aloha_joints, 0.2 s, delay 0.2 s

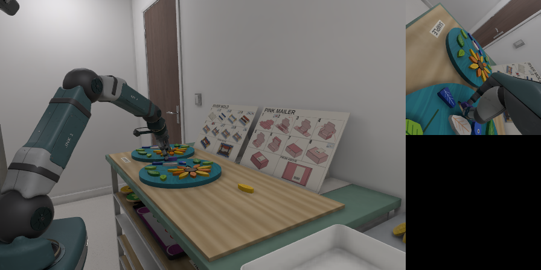R joints -56 31 82 28 -22, 427 555 63, 22 -8 -97, 28 96 -1, 3, tips 16 31 124, 16 53 126, 6 44 67. Torso joints 482. Base. Camera 313 -607 362, 23 96 -17, 97 -24 -3
[-0.985, 0.547, 1.427, 0.497, -0.385, 0.03, 0.016, 0.031, 0.124, 0.016, 0.053, 0.126, 0.006, 0.044, 0.067, 0.482, 0.000, 0.000, 0.000]

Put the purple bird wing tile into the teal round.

[-0.985, 0.550, 1.437, 0.465, -0.372, 0.00, 0.017, 0.037, 0.123, 0.017, 0.046, 0.124, 0.006, 0.044, 0.067, 0.482, 0.000, 0.000, 0.000]
